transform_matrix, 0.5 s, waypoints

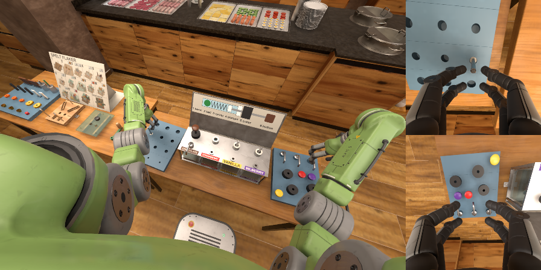R 494 -379 236, 0 0 -100, 4 100 0, 46, tips 18 -31 147, 18 31 146, -18 31 146, -18 -31 146. L 544 487 89, 0 0 -100, 4 100 0, 26, tips 18 21 146, 18 -21 147, -18 -21 146, -18 20 147. Base. Camera 101 21 835, 52 16 -84, 28 -96 0
right matrix: -0.999 0.037 0.003 0.494 0.037 0.999 -0.002 -0.379 -0.003 -0.002 -1.000 0.236; gripper: 0.046; thumb: 0.018 -0.031 0.147; index: 0.018 0.031 0.146; middle: -0.018 0.031 0.146; ring: -0.018 -0.031 0.146
left matrix: -0.999 0.041 0.003 0.544 0.041 0.999 0.000 0.487 -0.003 0.000 -1.000 0.089; gripper: 0.026; thumb: 0.018 0.021 0.146; index: 0.018 -0.021 0.147; middle: -0.018 -0.021 0.146; ring: -0.018 0.020 0.147
base: 0.000 0.000 0.000

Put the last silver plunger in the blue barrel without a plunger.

right matrix: -0.999 0.037 0.002 0.494 0.037 0.999 -0.001 -0.379 -0.002 -0.001 -1.000 0.236; index: 0.018 0.031 0.147; middle: -0.018 0.031 0.147; ring: -0.018 -0.031 0.147
left matrix: -0.999 0.041 0.003 0.544 0.041 0.999 0.001 0.487 -0.003 0.001 -1.000 0.089; gripper: 0.010; thumb: 0.018 0.013 0.146; index: 0.018 -0.011 0.147; middle: -0.018 -0.013 0.146; ring: -0.018 0.010 0.147
